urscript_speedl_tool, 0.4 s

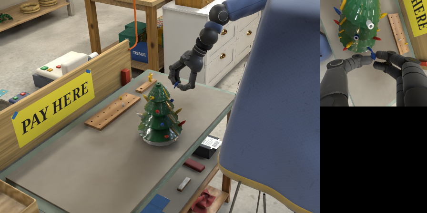R 47 855 1495, -51 86 -3, -53 -29 80, 3, tips 0 -14 158, 15 14 160, -15 10 159. Base. Camera 1070, -2 54 84, 100 3 0

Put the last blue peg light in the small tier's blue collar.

speedl(in_tool([0.050, -0.107, -0.004, -0.01, 0.08, 0.36]), a=5)
rq_move(252)
set_thumb([0.000, 0.000, 0.000])
set_index([0.000, 0.000, 0.000])
set_middle([0.000, 0.000, 0.000])
set_base([0.000, 0.000, 0.002])
